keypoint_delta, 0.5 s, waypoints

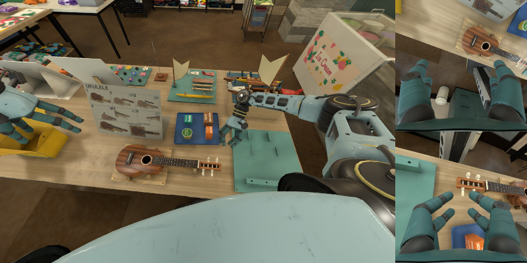R 143 567 288, -31 71 -63, -94 -34 9, 27, tips 18 -21 131, 19 21 131, -19 21 131, -19 -21 131. L -414 314 203, 0 100 0, 97 0 26, 112, tips 19 66 131, 19 -66 131, -19 -66 131, -19 66 131. Base. Head -15 58. Camera 1496, 0 85 53, 100 0 0

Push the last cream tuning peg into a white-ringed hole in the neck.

R502495504505500497497497498t500500500i500501500m500499500r500500500 L500500500500500500500500500 B500500500 E501500
